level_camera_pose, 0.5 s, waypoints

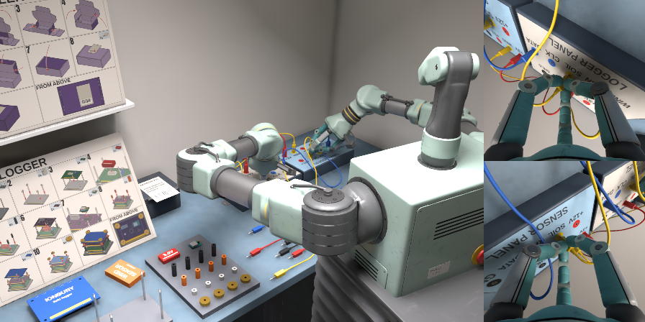R 236 838 1575, -66 75 5, -74 -66 14, 1, tips 0 -3 142, 12 4 146, -10 4 146. L 65 838 1436, 1 76 65, -2 65 -76, 5, tips 0 7 144, 12 -4 145, -12 -4 145. Base. Camera 910, 0 49 87, 100 0 0
R559709644434575505426434514001t500500500i500500500m500500500 L516710609501576565498565424005t500500500i500500500m500500500 B500500500

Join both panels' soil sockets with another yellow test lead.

R559710644434575505426434514023t500483505i504506501m494506501 L516710609501576565498565424014t500506501i503497500m497498500
